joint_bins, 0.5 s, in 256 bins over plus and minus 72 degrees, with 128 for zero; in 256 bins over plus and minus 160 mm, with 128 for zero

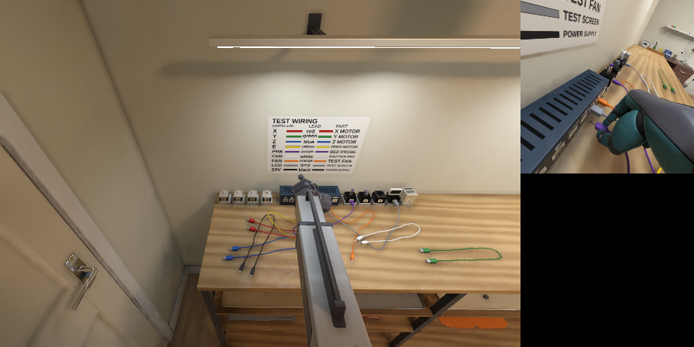R joints 20 78 131 -39 -61 104, 660 -332 898, 31 -6 -95, -23 -97 -2, 0, tips 17 38 122, 16 62 122, 7 33 71, -8 29 64, -17 31 57. Torso joints 714. Base. Camera 36 145 1704, 74 -23 -64, -30 -95 0

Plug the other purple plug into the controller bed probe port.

128 127 92 125 136 136 0 128 128 128 128 128 128 128 128 128 128 128 128 128 128 128 128 128 128 128
